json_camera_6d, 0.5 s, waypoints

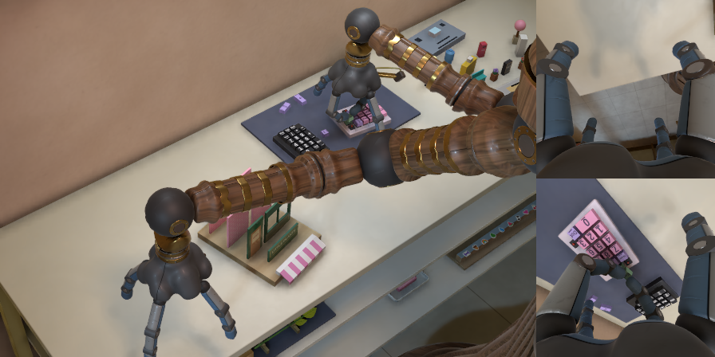R 207 -160 2134, -4 70 72, -77 43 -46, 9, tips 0 -14 163, 122 0 174, 0 14 163, -121 0 174. L -172 253 1579, -3 70 71, 39 -65 65, 195, tips 0 110 179, 110 0 179, 0 -110 179, -110 0 179. Base. Camera 1469, 3 -70 -72
{"right": {"position": [0.207, -0.160, 2.134], "rotation": [0.634, 0.572, -0.520, -0.772, 0.434, -0.464], "gripper": 0.009, "thumb": [0.000, -0.014, 0.163], "index": [0.122, 0.000, 0.174], "middle": [0.000, 0.014, 0.163], "ring": [-0.121, 0.000, 0.174]}, "left": {"position": [-0.172, 0.253, 1.579], "rotation": [-0.921, -0.297, 0.253, 0.389, -0.650, 0.653], "gripper": 0.195, "thumb": [0.000, 0.110, 0.179], "index": [0.110, 0.000, 0.179], "middle": [0.000, -0.110, 0.179], "ring": [-0.110, 0.000, 0.179]}, "base": [0.000, 0.000, 0.000]}

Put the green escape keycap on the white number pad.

{"right": {"position": [0.218, -0.153, 2.131], "rotation": [0.493, 0.634, -0.596, -0.870, 0.333, -0.365], "gripper": 0.000, "thumb": [0.000, -0.011, 0.161], "index": [0.121, 0.000, 0.175], "middle": [0.000, 0.008, 0.159], "ring": [-0.121, 0.000, 0.174]}, "left": {"position": [-0.172, 0.253, 1.579], "rotation": [-0.921, -0.298, 0.252, 0.389, -0.650, 0.653], "gripper": 0.195, "thumb": [0.000, 0.110, 0.179], "index": [0.110, 0.000, 0.179], "middle": [0.000, -0.110, 0.179], "ring": [-0.110, 0.000, 0.179]}, "base": [0.000, 0.000, 0.000]}
